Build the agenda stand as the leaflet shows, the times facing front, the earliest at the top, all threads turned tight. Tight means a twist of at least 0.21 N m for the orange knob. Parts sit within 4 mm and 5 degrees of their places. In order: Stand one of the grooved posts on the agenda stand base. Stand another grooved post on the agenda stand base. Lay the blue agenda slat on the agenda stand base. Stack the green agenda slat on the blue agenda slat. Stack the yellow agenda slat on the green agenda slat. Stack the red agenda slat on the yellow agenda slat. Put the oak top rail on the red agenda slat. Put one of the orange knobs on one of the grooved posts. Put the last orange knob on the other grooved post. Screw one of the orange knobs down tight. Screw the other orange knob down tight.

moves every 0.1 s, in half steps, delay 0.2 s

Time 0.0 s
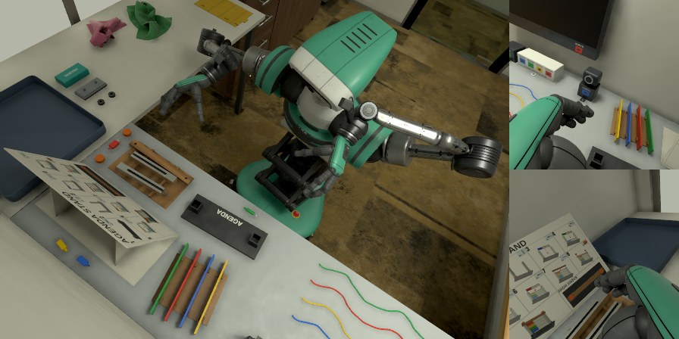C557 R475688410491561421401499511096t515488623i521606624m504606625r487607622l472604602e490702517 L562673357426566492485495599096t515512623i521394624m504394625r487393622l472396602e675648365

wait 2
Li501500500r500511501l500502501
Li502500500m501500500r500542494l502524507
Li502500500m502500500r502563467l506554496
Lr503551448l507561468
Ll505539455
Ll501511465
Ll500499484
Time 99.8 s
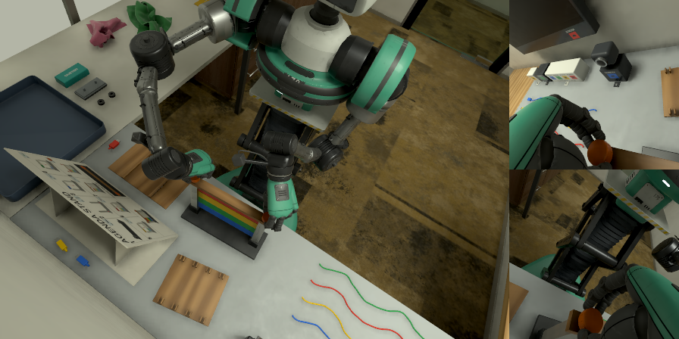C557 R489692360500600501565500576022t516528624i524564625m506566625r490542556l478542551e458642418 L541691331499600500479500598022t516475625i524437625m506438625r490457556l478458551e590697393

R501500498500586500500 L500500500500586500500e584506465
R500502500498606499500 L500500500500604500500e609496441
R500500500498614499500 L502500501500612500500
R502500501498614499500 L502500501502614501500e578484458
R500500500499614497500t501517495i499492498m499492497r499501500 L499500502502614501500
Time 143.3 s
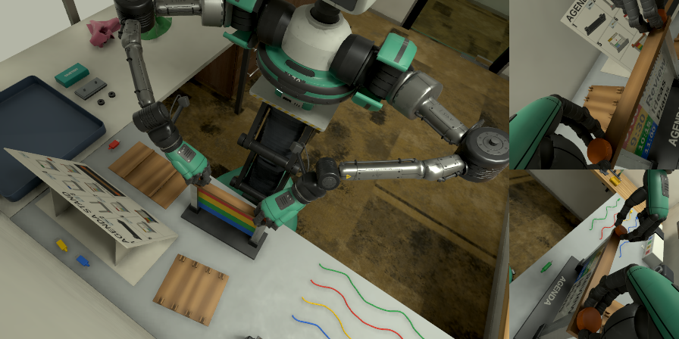C557 R489693360499600501586501448022t515529624i523566625m506566625r490541557l479541552e443629447 L541692333501600501593499536022t516472624i524436626m506435626r490459557l478459552e644618344

R499500502500574500500t502513497 L500500500500576500500
R502500501500578500500t502514496m499492497r500501499 L500500500500578500500
R502500501500582500500t502516495i499494498m499491497 L500498500500584500500
R500500500500588500500t502518495i498493498 L497498501500588500500
R500500500500596500500 L499500502500596500500e430514476
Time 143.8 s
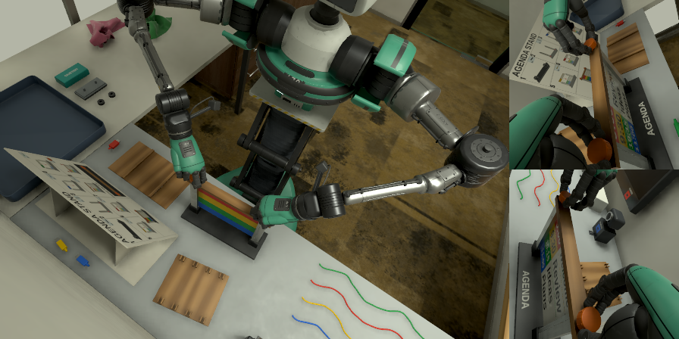C557 R489693360500600501537501407022t515529625i524566625m506566626r490542556l478542551e442625455 L541692333500600501596500472022t516472624i524435626m506435626r490458556l478458551e642624342

R500498500500606500500t502517495e511506435 L499500502500606500500
R501500498500614500500i499492498 L500500500500614500500
R499498497500618500500e531500392 L498498499500618500500
R498500499500620500500 L500502500500618500500
R499498502502620501500 L499498502498618499500
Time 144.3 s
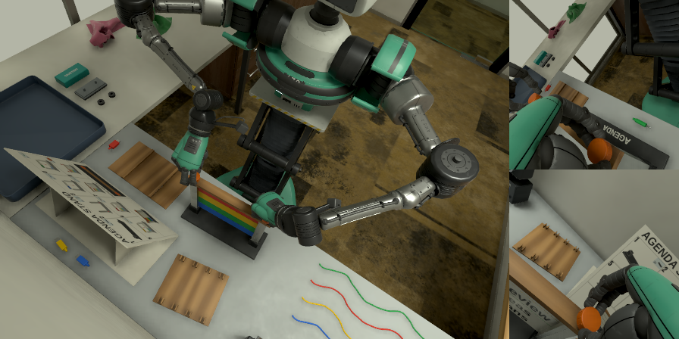C557 R489693360500600501454501411022t515529625i524566625m506566626r490543556l478542551e444626444 L541692333500600500541501409022t516472624i524435626m506435626r490458556l478458551e624627336

R501498503501588503500e538514423 L499498502499586497500e429496503
R499498502501542503500 L497498501497542497500
Rt503516496i499494499 Lt498482495i498509497m500508497r500499499
Rt504518494i499493498
hold
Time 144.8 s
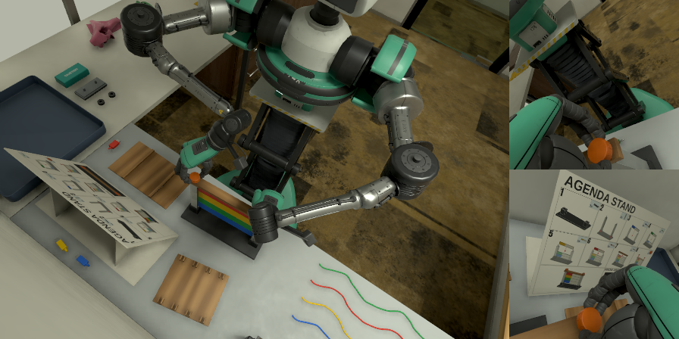C557 R489693360499600500404500471022t514529624i524565625m506566626r490543556l478542551e452629424 L541692332500600501464501407022t517472624i524435626m506436626r490458556l478458551e604628336

L500500500
Rt503512497i499496499m500494498 L500500500500498500500t498488497i499506498m500505498
R499498502501494498500t501503500i500499500m500498500 L500498500500494500500t500497500i500501500m500501500
R499498502501486498500t500499500i500501500m500501500 L499498502500488500500t500501500i500499500m500499500
R499498502500480500500t500499500i500502500m500502500 L499498502500482500500t500501500i500499500m500499500
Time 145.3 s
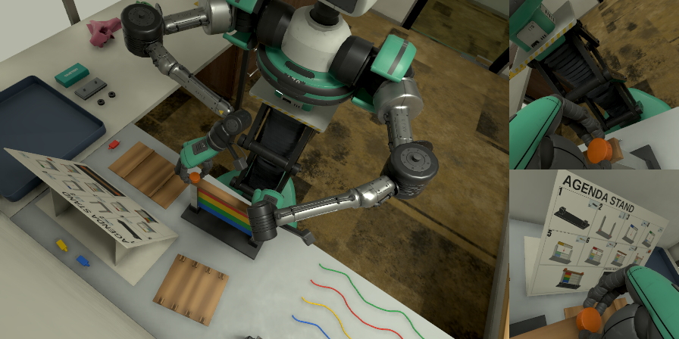C557 R489693360499600501404500471022t514528624i525565625m506566626r490543556l478542551e452629424 L541693333500600501465501406022t516472625i524435625m506436626r490457556l478458551e604628336

R499500502500472500500t500499500i500502500m500502500 L499500502500472500500t500502500i500498500m500498500
R499500502500460500500t500498500i500503500m500503500 L500500500500458500500t500502500i500498500m500498500
R499500502501440498500t500494500i500505500m500505500r500499502l500499501 L502500501500440500500t500505500i500494500m500494500r500501502l500501501e548494498
R499500502501416498500t500495499i499503500m500504499r500498506l501497503 L502498501499416502500t499504499i500496499m500495499r500502506l501503503
R499498502500396500500t500497499i499502500m500502499r500499505l501498505e467486597 L502498501499396502500t499502499r500501504l501502505
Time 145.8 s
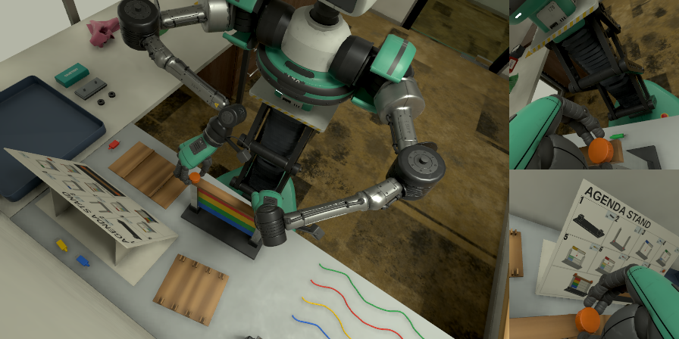C557 R489693360500600501414500448029t514525625i525569625m506569626r490543556l478542551e450628428 L540693333501600501489501401029t516476625i524432626m506433626r490457556l478458551e608629335

R499498502500386500500r500499503 L502500501500388500500t499500500i500499500r500503504l500501503
R500496500498398499500r500500502l500500502 L502498501500398500500r500501505l500500502
R500498500496438498500r500500502l500500502 L500498500501438503500l500500502e557494513
Rr500500502
Rr500500502l500500502 Lr500500502l500500502
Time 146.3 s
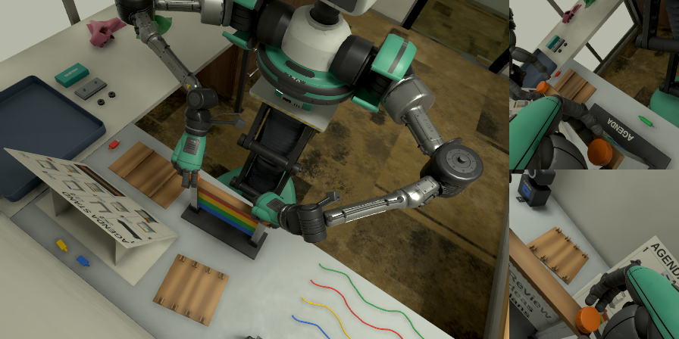C557 R489693360499600501482501402036t514521624i524572625m506572625r490541562l479539556e443626449 L541692333501600501568500426036t515479625i524428625m506428625r490460563l478461556e629628337

R499498497500500500500r500500502l500500502 L501498498500500500500
Rr500500502 Lr500500501l501500502
Ri500499500r500500502l501500502 Lt500498500i499502500m500501500
Rt501504500i500495500m500496500 Lt500494500i499505500m500505500
Li500505500
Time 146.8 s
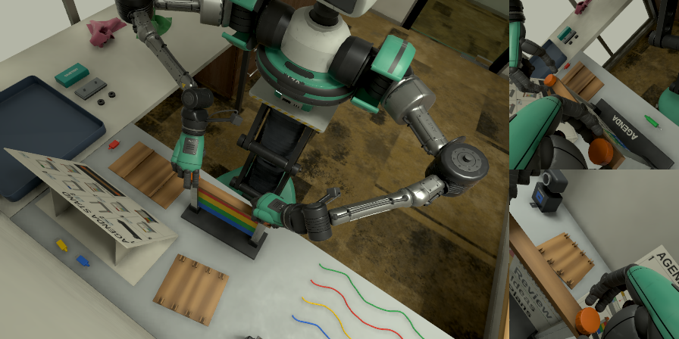C557 R489693360500600500487500401036t514521624i524572625m506572625r490541565l478539559e442626452 L541692333500600501571501429036t515478625i524428625m506428625r490460566l479461559e632627338

Ri500495500m500496500 Lt500494500i500505500m500505500
Rt500503500i500495500m500496500 Lt499500500i500505500m500505500
Ri500499500m500496500 L499500502i500506500m500505500
Rt500503501i500501500m500496501 Lt500496499i500502500m500501500
R499500502t500501500i499497499m500499500 Lt501485496i499504498m500503498r500500498l500500499
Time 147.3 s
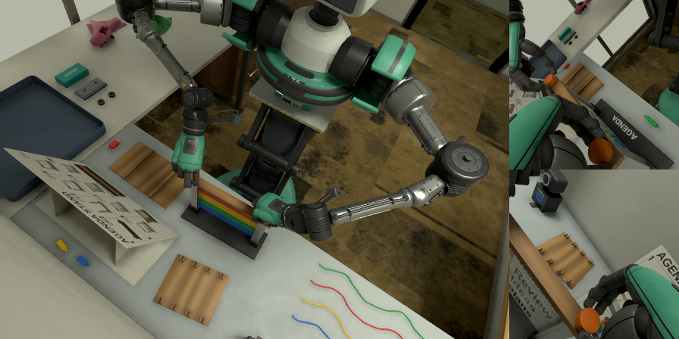C557 R489693360500600500486500401026t515525624i524566626m506567625r490541566l479539560e442626452 L541692333500600501570501429025t515475625i524434626m506434625r490460566l479461559e632627338

Rt501509498i499492498m500496498r500500498l500500498 Lt502477493i499507497m500506497r500500497l500500497
Rt501516495i498488497m500492496r500500497l500500497 Lt502474492i498510497m500509496
Rt501518494 Lt502476492r500500497l501500497
R499498502500502500500t502519494i498488497m500491497r500500497l501500497 L497498501500504500500i498511496m499510496r500500497
R499498502500508500500r500500497e500490496 L499498502500508500500r500500497l501499498
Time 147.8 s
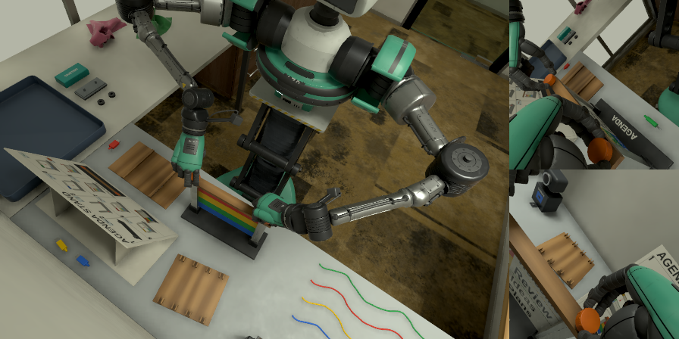C557 R489693360500600501486501401022t515527624i524565625m506565625r490541564l479539558e442627452 L541692333500600501570501429022t515472624i524435625m507435625r490460563l479461556e632627338

R500498500500526500500l501501498 L499498502498526499500r500500497l500500498e474498494
R500498500500548500500t502519494m499490496r500500497l500500498e506496466 L500500500498546499500
R500498500500562500500t503521494i498487496l500500498 L498498499500562500500r500499497l500500498
R501502503500566500500r500501497l500500498 L500502500501566498500
R499498502502566501500t506521493l500501498 L500498500500566500500
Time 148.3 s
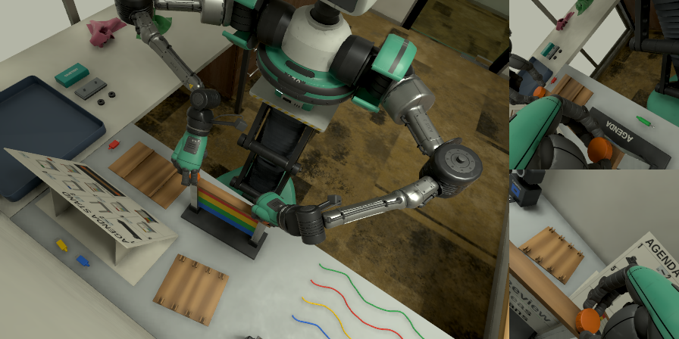C557 R489693360500600500464500407022t513528624i524564626m506565625r490541560l479539554e443625448 L541692333500600500553500415021t517471624i524434625m505436625r491460559l479461553e628627337

R499500502502566501500r500501498 L500498500500566500500t498479493i499513497r499499499l500499499e441500495
R499498502500550500500 L502498501500548500500
L501498503499524497500
Rt509521494r499501499l500501499 Lt496479493r500499499l500499499
L502498501
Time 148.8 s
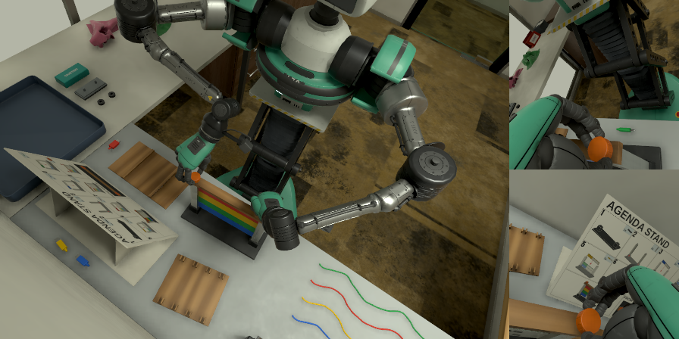C557 R489693360500600500424500435021t511528623i525564625m506565625r490542557l479540552e447627434 L541693332500600501506501400021t519471624i524434625m505436625r490459557l479459552e614628335

Rt510521493l500501499
R499498502502506501500 L502498501500504500500
R499498502502518501500 L502498501500516500500t495479493m501508497r500499499
R499498502500528500500t511522493m500490496r500501499e513498473 L502498501500528500500
R500498500500530500500 L502498501500530500500
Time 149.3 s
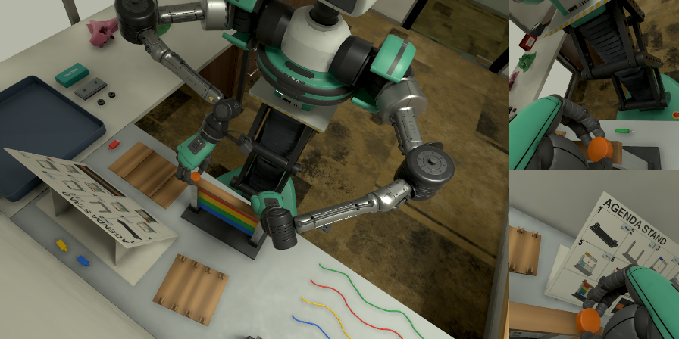C557 R489693360500600501422501437021t511528623i525564625m506565625r490542556l478542551e447628433 L541692333501600501503501400021t519471624i524434626m505436625r490458556l478459551e613628335

R499498502500524500500 L502498501500524500500
R499498502500514500500 L502498501498514499500t494479493
hold
hold
R499498502500514500500t512522493 L502498501500516500500
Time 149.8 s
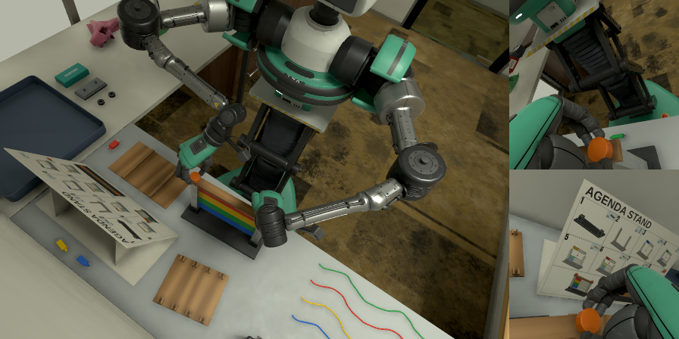C557 R489693360500600501412500453021t512528624i525563625m506565625r490543556l478542551e450628428 L541693333501600501484501401021t518471624i524434626m506436625r490457556l478458551e609629335

R500498500500528500500 L502498501499528502500e482492501
R500500500500532500500 L503498499500532500500t493479493
R502498501500526500500 L503498499500526500500
R501498503502516501500 L502498501500516500500
L502498501
